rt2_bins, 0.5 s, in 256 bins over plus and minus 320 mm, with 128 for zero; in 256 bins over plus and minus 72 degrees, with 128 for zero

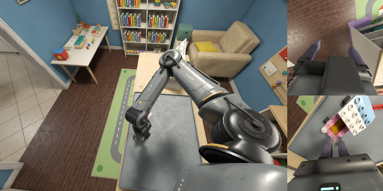R 290 -174 118, 0 0 -100, -4 -100 0, 22. L 207 611 97, 0 0 -100, 0 -100 0, 94. Base. Head -55 58. Camera 200 -57 831, 31 -44 -85, -82 -58 0

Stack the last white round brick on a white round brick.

0 129 127 134 128 128 128 170 128 128 128 128 128 128 0 128 128 128 128 128
